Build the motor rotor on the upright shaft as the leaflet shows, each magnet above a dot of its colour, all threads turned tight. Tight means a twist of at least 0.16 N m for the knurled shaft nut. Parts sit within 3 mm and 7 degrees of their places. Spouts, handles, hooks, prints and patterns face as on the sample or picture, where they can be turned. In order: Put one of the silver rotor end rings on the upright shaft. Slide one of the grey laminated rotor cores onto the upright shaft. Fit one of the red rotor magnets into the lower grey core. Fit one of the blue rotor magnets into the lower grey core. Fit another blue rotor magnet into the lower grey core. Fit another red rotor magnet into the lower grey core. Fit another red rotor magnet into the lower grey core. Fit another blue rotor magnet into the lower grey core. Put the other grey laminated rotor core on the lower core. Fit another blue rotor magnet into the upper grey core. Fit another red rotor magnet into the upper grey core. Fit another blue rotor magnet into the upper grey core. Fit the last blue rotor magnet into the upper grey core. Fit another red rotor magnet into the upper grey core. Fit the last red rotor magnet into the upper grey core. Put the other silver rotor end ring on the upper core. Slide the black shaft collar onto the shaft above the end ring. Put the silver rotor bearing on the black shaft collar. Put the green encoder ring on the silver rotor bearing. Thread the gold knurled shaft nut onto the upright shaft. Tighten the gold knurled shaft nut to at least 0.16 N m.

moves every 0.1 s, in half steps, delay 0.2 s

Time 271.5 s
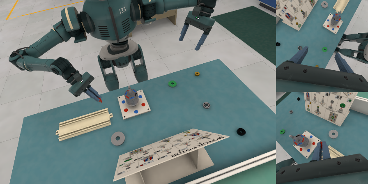C552 R439642352559577476461501408006e339610395 L545612400465591477443499582091e581595479

R544490520500462498500e534500471
R546492520500462500500
R545492518500462500500
R544490518500464500500
R542490519500464500500
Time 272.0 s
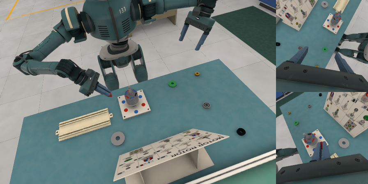C552 R451639357564577499496501400006e350611386 L545612400465591477443499582091e581595479

R542490519500462500500
R542490519500462500500
R540490519500464498500
R539490517500464498500
R539492517500462500500
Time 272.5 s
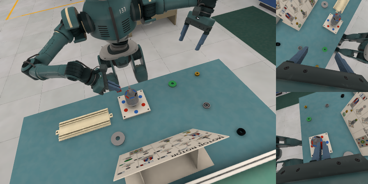C552 R463636363561576522532501405006e364612379 L545612400465591477443499582091e581595479

R539496517498462500500
R535500518498464500500
R533502517500464500500
R530508515500462500500
R529514516500462500500
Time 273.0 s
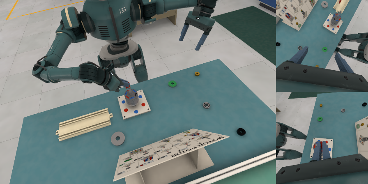C552 R473635367550576541563501422006e381612374 L545612400465591477443499582091e581595479

R525520517500462500500
R520528516500462500500
R513538513498464500500
R507550511498464500500
R498564509500466500500
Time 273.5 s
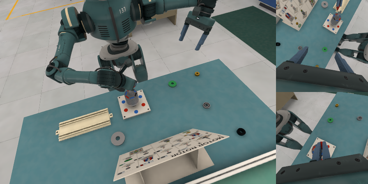C552 R480641372532576557586501450006e397613373 L545612400465591477443499582091e581595479

R492572508500468500500
R491560504500478500500
R490542502498486500500
R494524501
R498506500500498500500
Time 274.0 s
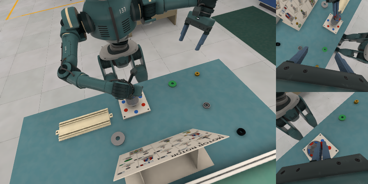C552 R479657374516576563597500475006e404618375 L545612400465591477443499582091e581595479

R500500500
hold
hold
R498502500
R495506503
R493508504
